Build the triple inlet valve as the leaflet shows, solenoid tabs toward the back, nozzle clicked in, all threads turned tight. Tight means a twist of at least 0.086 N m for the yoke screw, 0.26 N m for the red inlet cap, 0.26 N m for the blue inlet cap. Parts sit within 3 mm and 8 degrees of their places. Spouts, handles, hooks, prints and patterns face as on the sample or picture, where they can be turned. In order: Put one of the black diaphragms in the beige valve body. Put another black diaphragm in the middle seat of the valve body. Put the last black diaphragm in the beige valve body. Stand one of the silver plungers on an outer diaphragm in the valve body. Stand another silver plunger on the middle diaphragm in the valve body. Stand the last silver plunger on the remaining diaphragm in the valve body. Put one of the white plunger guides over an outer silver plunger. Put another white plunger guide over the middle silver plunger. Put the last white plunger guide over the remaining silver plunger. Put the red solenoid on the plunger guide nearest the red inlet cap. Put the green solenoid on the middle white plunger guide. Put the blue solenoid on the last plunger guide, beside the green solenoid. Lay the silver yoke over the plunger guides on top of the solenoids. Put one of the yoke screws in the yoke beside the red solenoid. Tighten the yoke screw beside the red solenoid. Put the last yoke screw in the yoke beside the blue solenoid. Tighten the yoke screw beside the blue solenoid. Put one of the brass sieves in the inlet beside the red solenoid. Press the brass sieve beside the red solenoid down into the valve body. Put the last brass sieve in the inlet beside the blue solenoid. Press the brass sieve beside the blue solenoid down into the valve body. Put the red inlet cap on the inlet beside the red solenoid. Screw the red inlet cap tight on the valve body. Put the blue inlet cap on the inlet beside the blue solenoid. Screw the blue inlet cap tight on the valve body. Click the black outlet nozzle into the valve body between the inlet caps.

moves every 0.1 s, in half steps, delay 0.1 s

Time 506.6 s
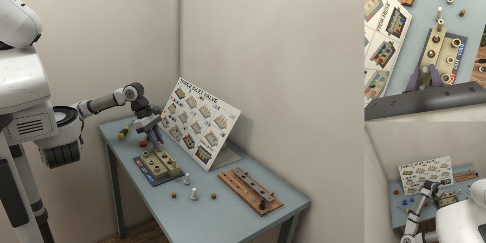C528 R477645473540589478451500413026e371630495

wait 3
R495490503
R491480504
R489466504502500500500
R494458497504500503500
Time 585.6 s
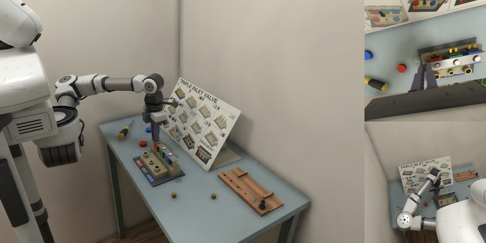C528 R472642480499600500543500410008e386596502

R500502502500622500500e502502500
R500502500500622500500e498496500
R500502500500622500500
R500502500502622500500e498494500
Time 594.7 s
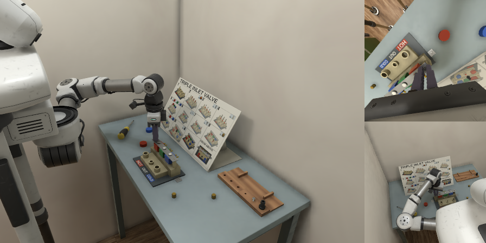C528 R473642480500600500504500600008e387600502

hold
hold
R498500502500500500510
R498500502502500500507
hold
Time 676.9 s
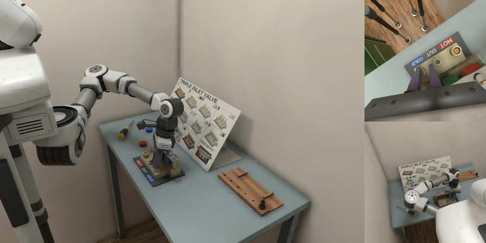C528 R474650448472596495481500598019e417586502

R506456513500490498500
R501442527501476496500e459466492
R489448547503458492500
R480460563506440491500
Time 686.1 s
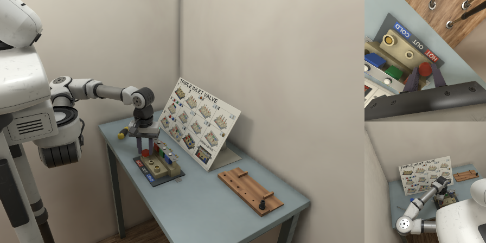C528 R464650467498600499402498519031e381597500

R500500502498608498500
R500500502498608498500
R500500500499608496500e494512499
R500500500496608497500e494494497
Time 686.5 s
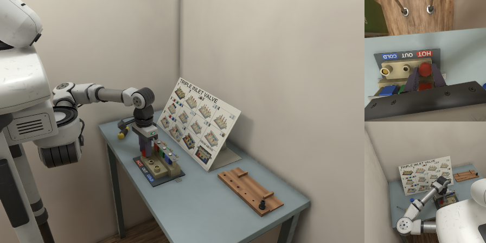C528 R464650467498600500453499589031e382604501

R500500500496608497500
R500500500496602497500
R500500500496564499500
R500500500498524500500
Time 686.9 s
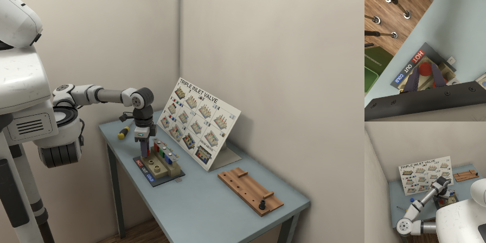C528 R464650467499600500516500599031e382606501

hold
hold
R500500500498500500510
R500500500498500500507
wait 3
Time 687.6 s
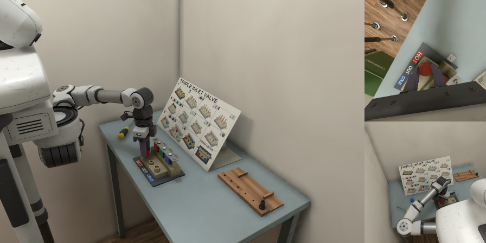C528 R464650467500600500520500598038e382607501

hold
hold
hold
R500500500500450502500
R502500500500400502500
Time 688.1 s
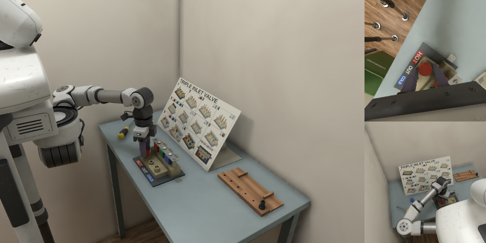C528 R464650467500600499520501598038e382607501

R502500500500380502500
R500500500500378500500
R500500500500378500500
R500500500500378502500e496454491
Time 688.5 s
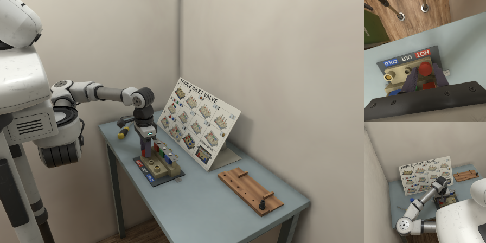C528 R464650467499600499444500583038e381600501

R500500500500378502500
R500500500500378502500
R500498500500378500500
R500498500500378500500
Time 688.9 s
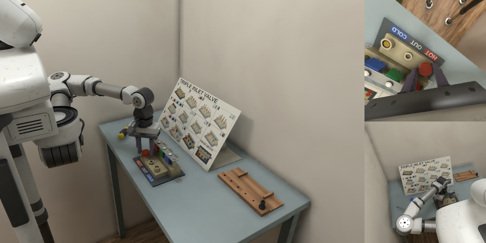C528 R464650467499600499400499508038e380591499

R500500500500378502500
R500500500500378502500
R500500500500378502500e499480494
R498500500500378500500e497494495
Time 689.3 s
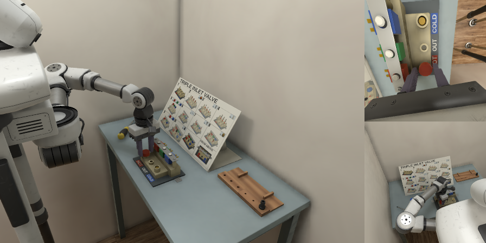C528 R464650467499600499431499427038e379582496

R500500500500378500500e501496496
R500500500502378502500e502498500
R500500500500378502500e502504502
R500500500500378500500e500504500
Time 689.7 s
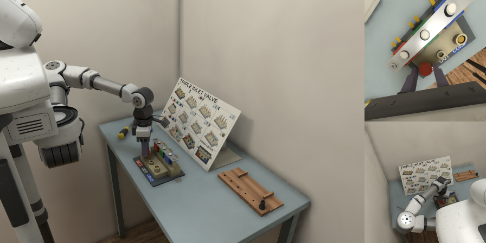C528 R464650467499600499514499401038e379580495

R500500500500378500500e500504500
R500500500500378502500e500506502
R500500500500378502500e503492496
R500500500502378502500e502500500
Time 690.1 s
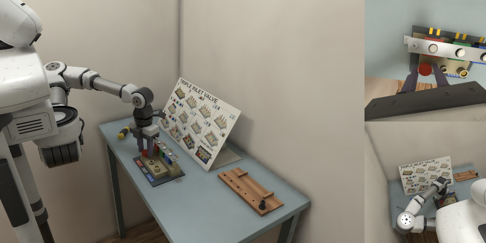C528 R464650467499600499586500449038e379581496

R500500500502378502500
R500500500500378502500e502502502
R500500500500378500500e498500500
R500500500500386500500
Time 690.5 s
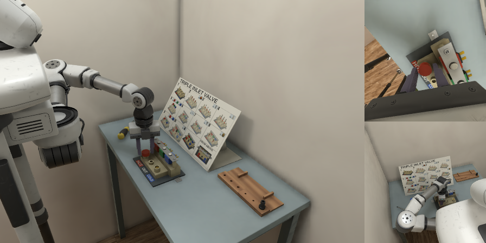C528 R464650467499600499594501535038e379580495

R500500500500428502500
R500500500500472502500
hold
R500500500
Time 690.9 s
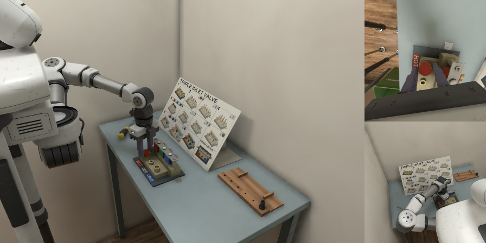C528 R464650467499600499562502579038e379577494

hold
hold
R500500500500500500489
hold
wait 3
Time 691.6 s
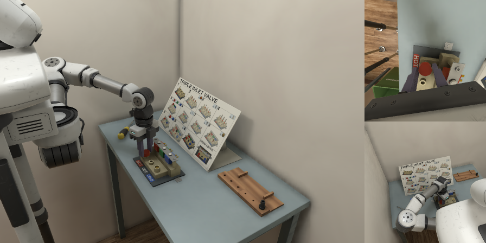C528 R464650467499600499562502579032e379577494

R500500500500500500493
R500500500500508498500
R500500500500550498500
R500500500500596498500e499540514
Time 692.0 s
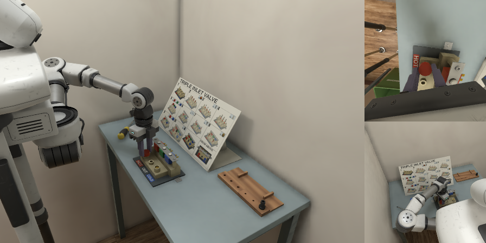C528 R464650467499600499567501575031e379577494

R500500500500618498500
R500500500500622498500
R500500500498622498500e497552516
R500500500498622498500
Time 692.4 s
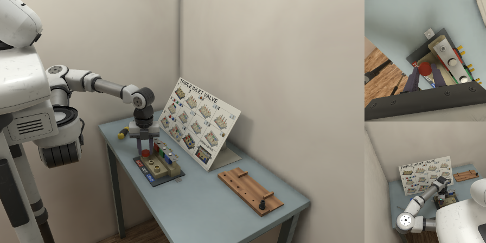C528 R464650467498600499600502499031e380585497

R500500500499622496500
R500500500499622496500
R500500500499622496500
R500500500496622497500e499548508
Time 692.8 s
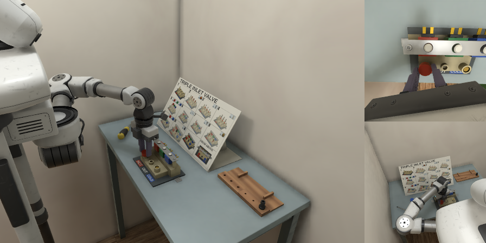C528 R464650467498600500562501422031e381594500

R500500500496624497500
R500500500496624497500
R500500500496622499500
R500500500496622499500e496504499
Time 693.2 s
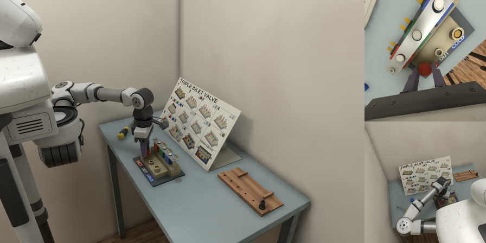C528 R464650467499600501477500403031e381603501

R500500500496622499500
R500500500498622502500
R500500500498622502500e502494500
R500500500498622500500e498488498
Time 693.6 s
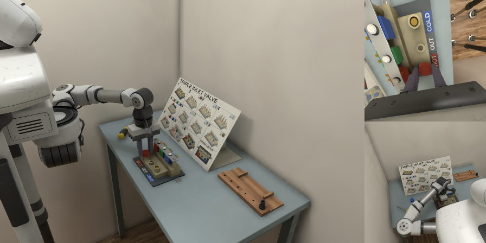C528 R464651467500600500410500457031e382606501

R500500500500622500500
R500500500500624500500e498490500
R500500500500624500500
R500500500500622500500
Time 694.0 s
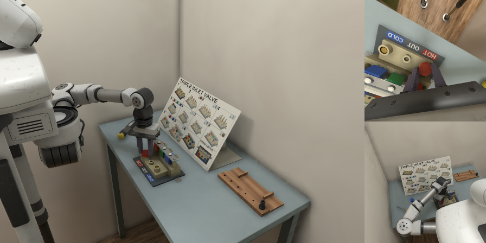C528 R464651467499600499416500554031e381604501

R500498500500622500500e496494501
R500498500500622498500e498486498
R500498500498622498500
R500498500498616498500
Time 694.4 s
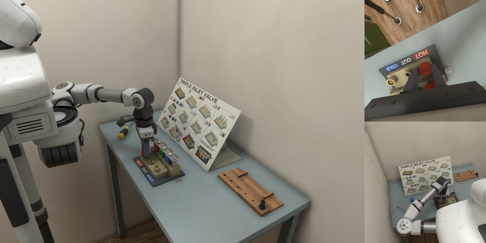C528 R464651467499600500478500597031e382604501

R500498500498574498500
R500498500498528500500
hold
hold
